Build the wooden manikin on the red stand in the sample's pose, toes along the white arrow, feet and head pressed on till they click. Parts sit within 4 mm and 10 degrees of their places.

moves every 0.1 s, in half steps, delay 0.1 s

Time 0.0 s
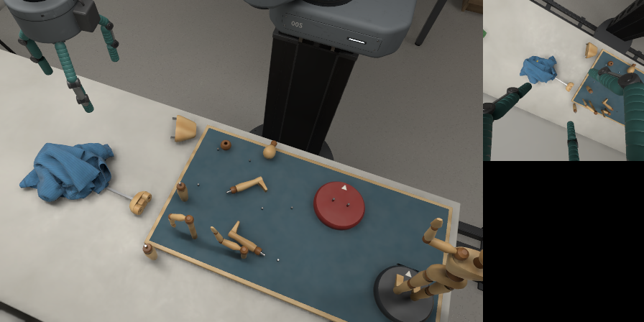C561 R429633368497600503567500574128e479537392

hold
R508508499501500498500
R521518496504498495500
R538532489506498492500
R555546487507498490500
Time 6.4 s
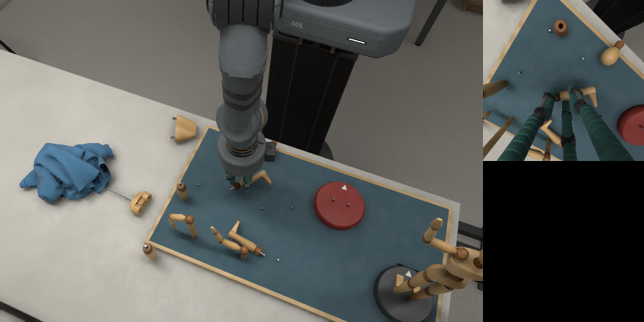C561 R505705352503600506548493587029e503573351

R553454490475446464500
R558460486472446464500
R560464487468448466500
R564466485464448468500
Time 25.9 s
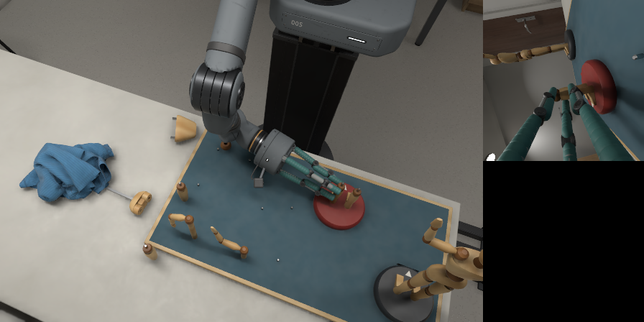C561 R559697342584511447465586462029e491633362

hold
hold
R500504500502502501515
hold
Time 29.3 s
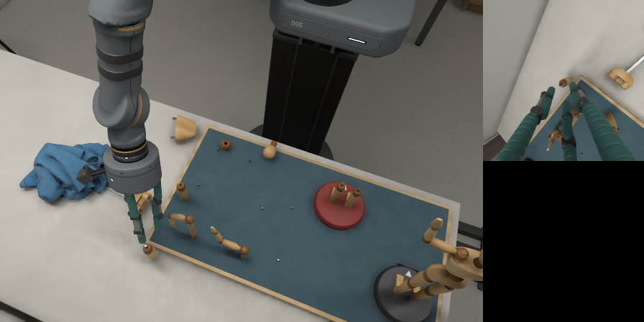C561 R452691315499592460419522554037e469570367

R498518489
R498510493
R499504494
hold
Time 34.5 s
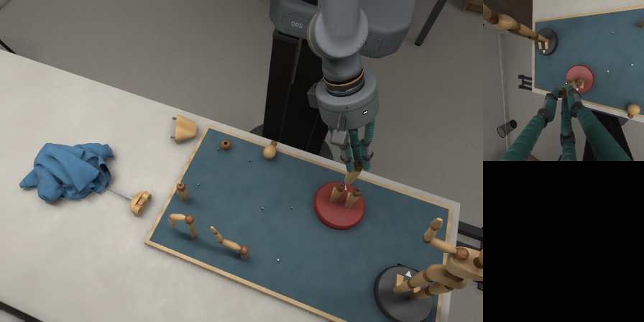C561 R562663342533592478413521456020e527541382

R500510500
hold
hold
hold
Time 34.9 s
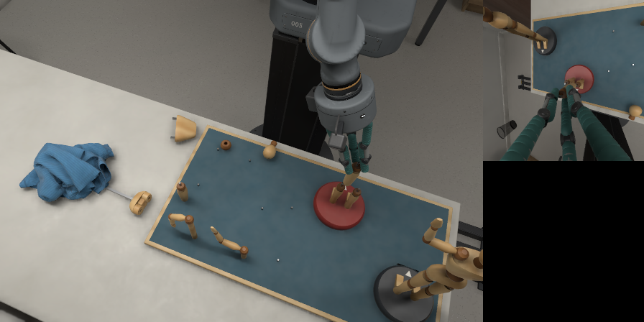C561 R562665342534591477413521456020e527544382

hold
R496502502
R495504504
R495504504501500498500
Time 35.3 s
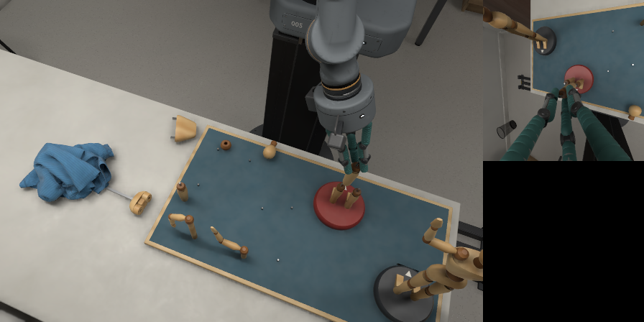C561 R562665342533591477413521456020e527544382

R493504502
R496504502
R499504502
R500506500
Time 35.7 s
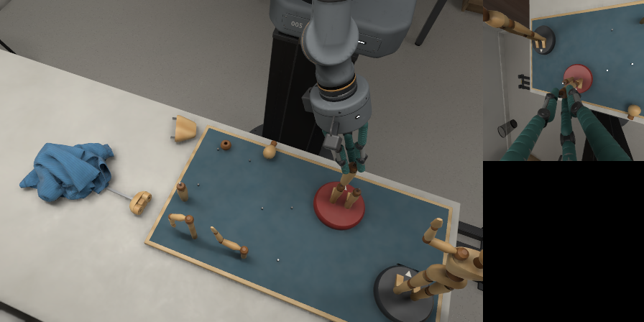C561 R561666342534591478413522456020e526545382

R498510499
R500510500
R500510500
R500512500
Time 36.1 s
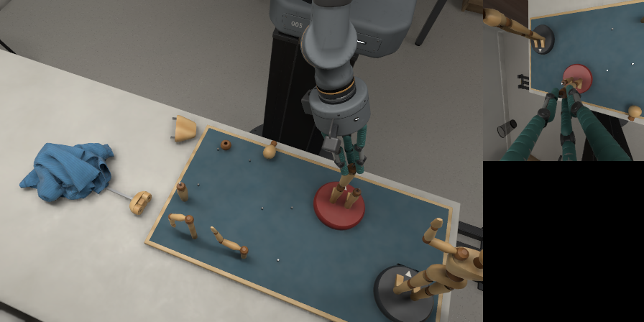C561 R561668343534591478413522456020e527546382

R500514500
R500510500
R500506500
hold
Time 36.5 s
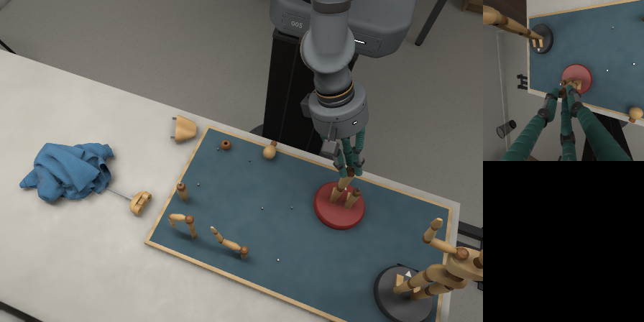C561 R561670343534591478413522456020e527549381

hold
R500500500500500500515
hold
hold
hold
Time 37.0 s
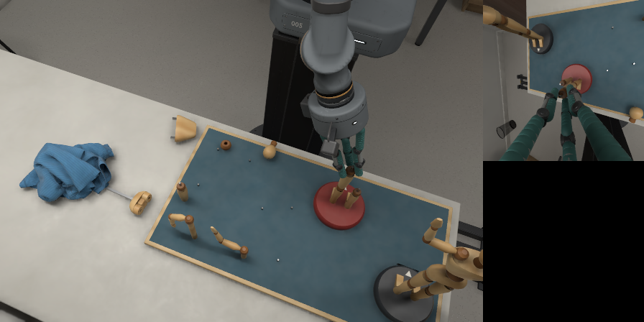C561 R561671343534591478413522456025e527549381

hold
hold
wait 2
R496492502
R493482502
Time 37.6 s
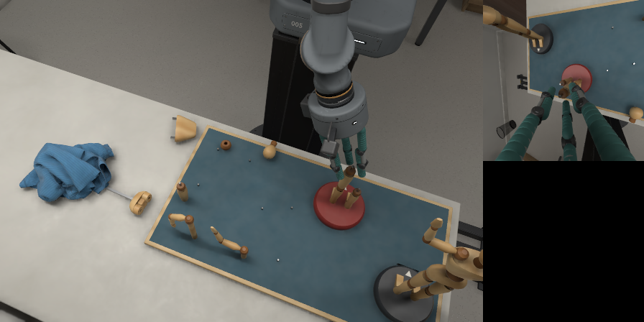C561 R561671343534591478413522456035e527549382

R487474498500504500500
R479472492497508500500
R456472482495516504500
R428472479495526506500
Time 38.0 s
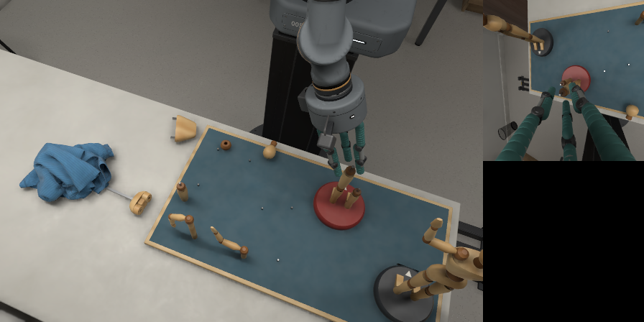C561 R558665342533591476412521458035e525545384

R405482483497534510500
R388494493500540513500
R380506502503542512500
R380514510506542512500
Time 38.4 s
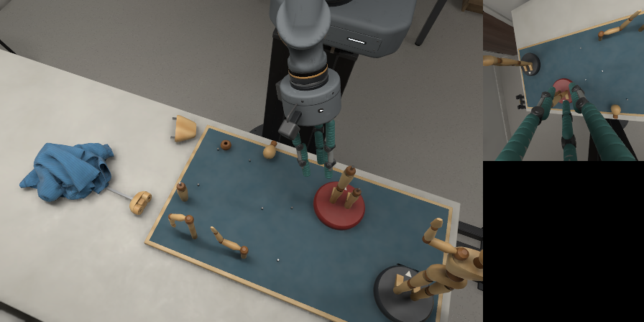C561 R539662338520592467403514480035e518541389

R379520514508542513500
R382524516510542513500
R386530519510540513500
R384534520510540513500
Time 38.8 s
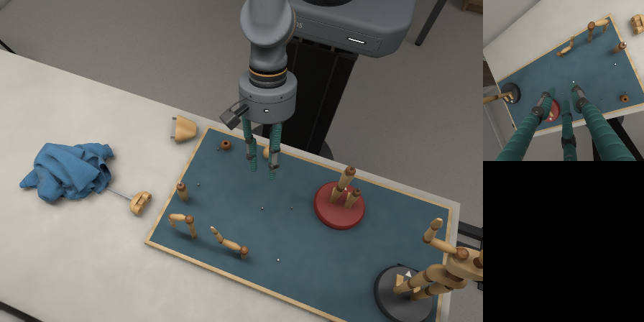C561 R513665341502595469401506512035e510542390

R386538519510540513500
R387544517509540514500
R392552514508538513500
R400558512509536512500
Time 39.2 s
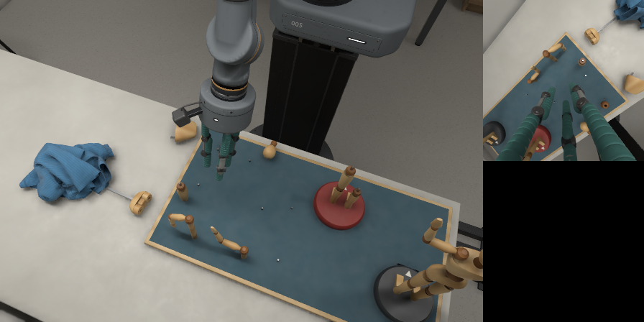C561 R488674345485597479409495541035e502549386

R424556508507528510500
R450552500507518508500
R472540497504508505500
R489528494
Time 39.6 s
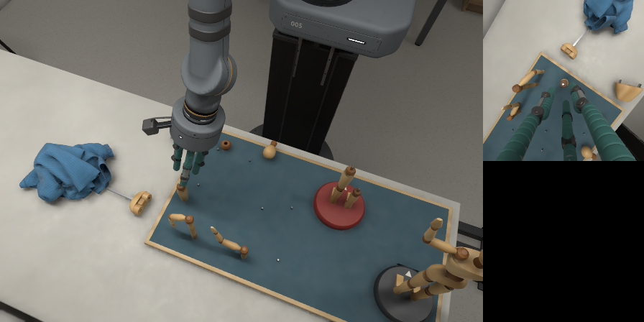C561 R471686347476596489420487559035e494561379

R495518496
R498510499499500502500
R500506497
hold
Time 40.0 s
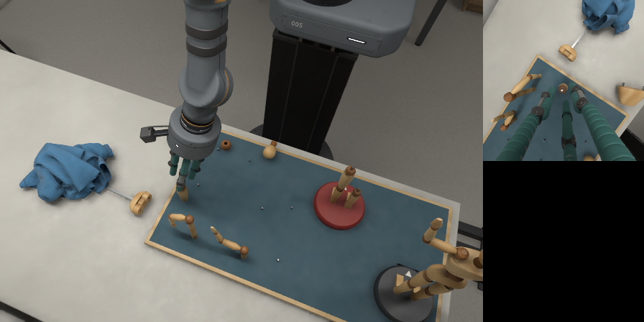C561 R469691346474596489421485559035e494566378

hold
hold
R500510497
R498522496501502498500
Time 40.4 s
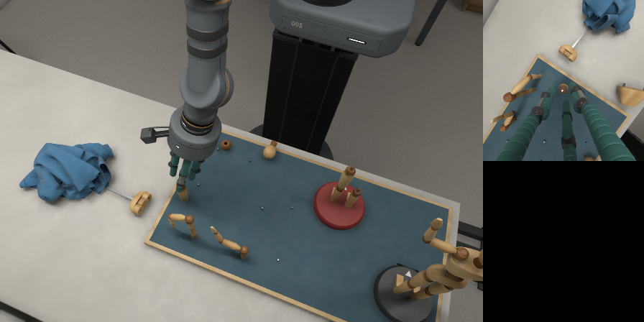C561 R469691346474596489421485559035e494566378

R496528495
R494526495
R494518498
R496510499
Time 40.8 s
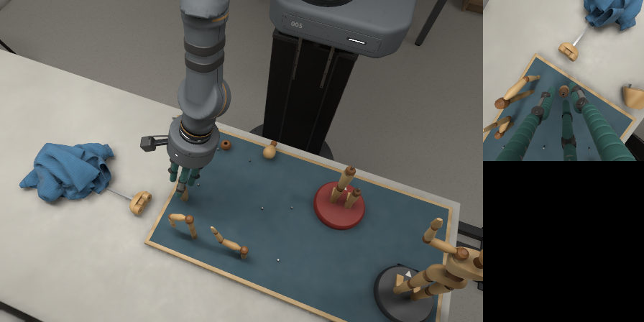C561 R468697345475596490421485560035e492571375

hold
R501502498
hold
R500500500500498500465
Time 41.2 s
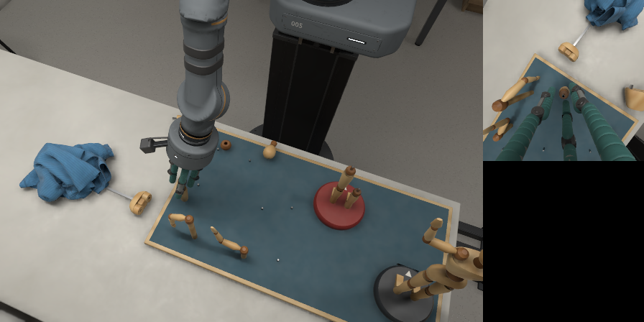C561 R468698345475596490421486560035e492572375

hold
hold
R500502500
hold
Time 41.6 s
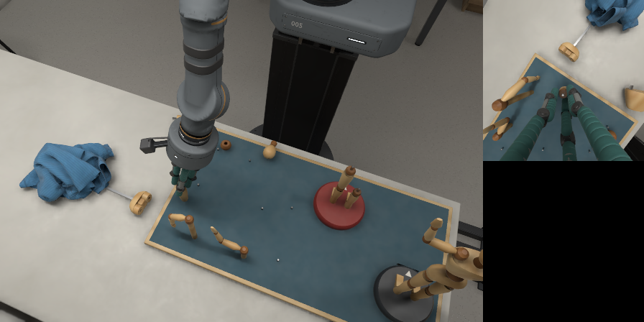C561 R468698345475596490421486559021e492572375

hold
hold
hold
hold
R500490500
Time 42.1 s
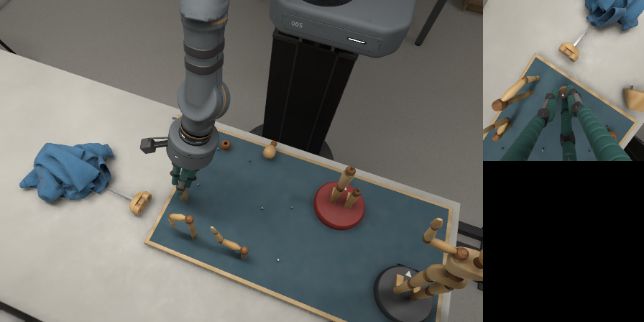C561 R468698345475596490421485559020e492572375

R500478500
R503466500
R511454498497498500500
R534442495499492502500
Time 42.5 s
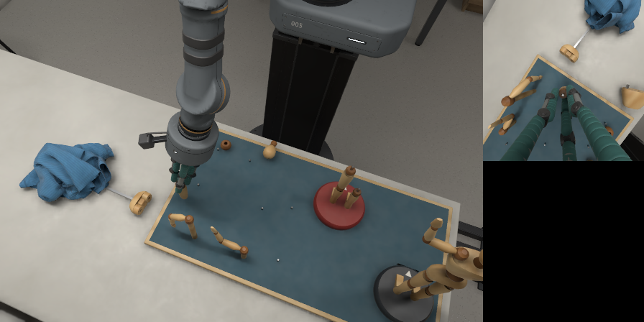C561 R468692345475596489421486559020e492568376

R560436490502484501500
R585436484502476501500
R599442482503472500500
R607444481503468500500e564450505
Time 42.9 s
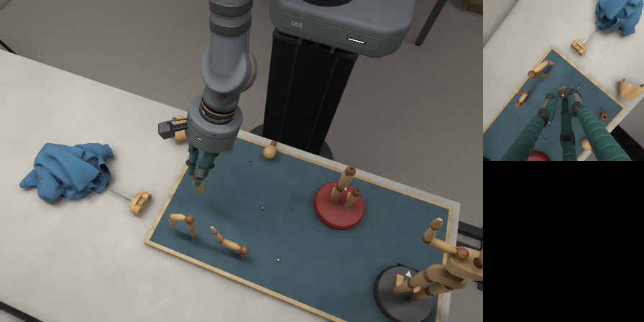C561 R482678342475596485413485548020e501556378

R611450479502466501500e566456509
R614456478500466500500
R615460477498466499500
R616464480497466498500
